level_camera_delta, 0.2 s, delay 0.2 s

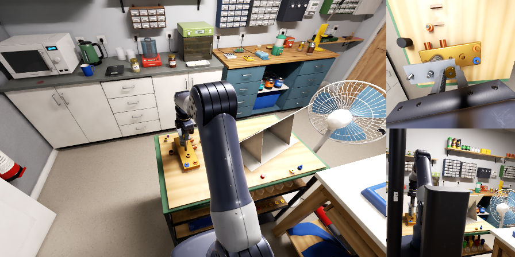R -41 601 593, 0 100 0, 44 0 -90, 25. Base. Camera 759, 0 68 73, 100 0 0

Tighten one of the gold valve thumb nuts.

R500500500500599500475 B500500500
